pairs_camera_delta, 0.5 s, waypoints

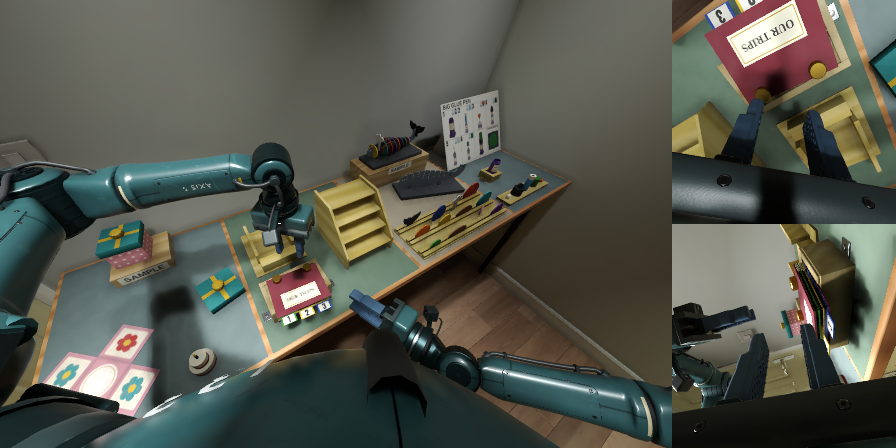R 43 164 504, -77 -37 51, 5 77 63, 30. L -102 56 529, -1 70 71, -97 -17 16, 37. Base. Head 10 45. Camera 578, 0 -71 -71

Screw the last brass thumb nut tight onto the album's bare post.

R: position x=+0 y=+0 z=+0 | L: position x=-5 y=-4 z=-7 rotation rx=-0.1 ry=-0.1 rz=+0.1 | base forward=+0 left=+0 turn_left=+0.0
